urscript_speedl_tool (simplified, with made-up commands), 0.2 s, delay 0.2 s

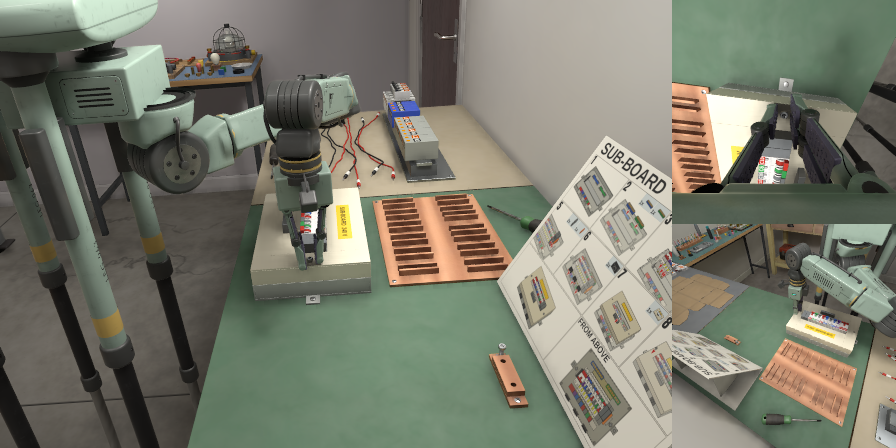R -72 445 748, 0 100 0, -99 0 -17, 16. Base. Camera 527, -3 47 88, 100 6 0

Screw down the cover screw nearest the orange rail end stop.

speedl(in_tool([-0.001, -0.016, -0.003, 0.00, 0.00, -2.11]), a=5)
rq_move(221)
set_base([0.000, 0.000, 0.00])
